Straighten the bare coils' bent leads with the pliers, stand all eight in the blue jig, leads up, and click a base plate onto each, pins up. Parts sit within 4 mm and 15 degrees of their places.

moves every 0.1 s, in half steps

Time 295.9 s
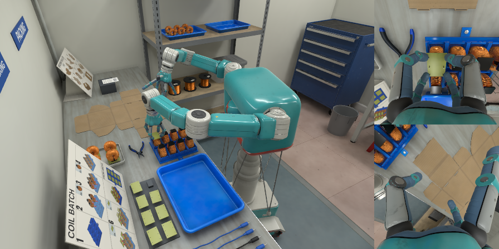C536 R459651533466593485457499590075t500456623i596500608m500544623r404500608e495626607 L456681481499600500533500594047t500529623i530500623m500469623r470500623e509631431

L503524501
L503530501
L503532501
L503532501
L501530502
L501524502
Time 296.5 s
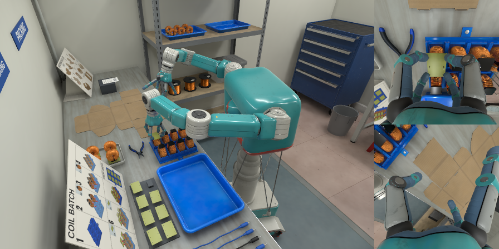C536 R459651533466593485457499590075t500456623i596500608m500544623r404500608e495626607 L456682481499600500533501594046t500529623i530500622m500469622r470500622e509631431

L501516502
L501508502
L503502501
L503500501
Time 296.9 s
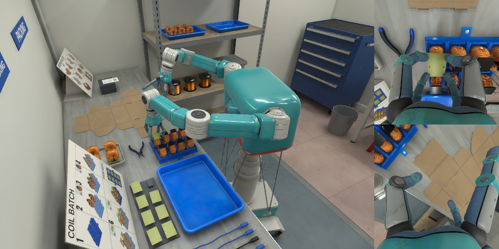C536 R459651533466593485457499590075t500456623i596500608m500544623r404500608e495626607 L456682481499600500533501594046t500529623i530500622m500469622r470500622e509631431

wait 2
Lt500493498i488500497m500512497r512500497
Lt500497499i494500499m500506499r506500499
Lt500503500i501500500m500500501r499500500
Lt500505501i503500501m500497501r496500501
Li504500501
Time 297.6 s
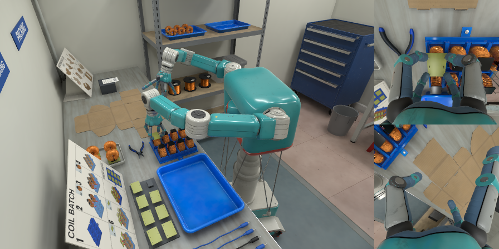C536 R459651533466593485457499590075t500456623i596500608m500544623r404500608e495626607 L456681481499600500533501594050t500532623i531500623m500468623r469500623e509631431

Lt500504500r496500500
Lt500502500i504500500m500497501
L503500501t500500499r499500500
L503492501t500499500
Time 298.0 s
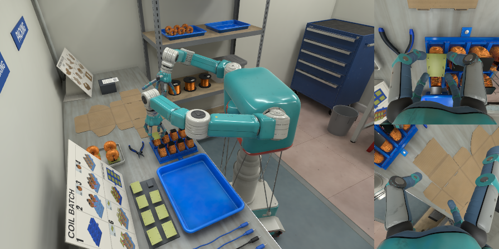C536 R459651533466593485457499590075t500456623i596500608m500544623r404500608e495626607 L456682481500600500534500594054t500534623i535500623m500467623r466500623e509631431

L503478501i500500499m500497500
L502458492i499500500m500498500r501500500
L503442476m500501500
L508450448500502500500
